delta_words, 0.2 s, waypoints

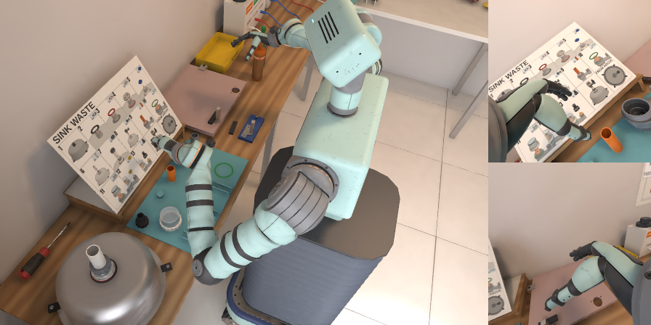R 35 782 1153, -72 58 -39, -48 0 88, 81, tips 13 -10 103, 18 89 104, 3 90 105. L -184 900 767, -20 91 36, 81 36 -47, 70, tips 13 2 104, 20 -81 105, 6 -80 105. Base. Camera 1839, 5 77 63, 100 -6 0

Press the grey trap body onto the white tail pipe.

R near 1 tipaway 0t500500500i500500500 L right 10 down 10 away 40 tipnear 7 cw 3 tipright 3 open 1t500500500i500501500m500500500 B500500500
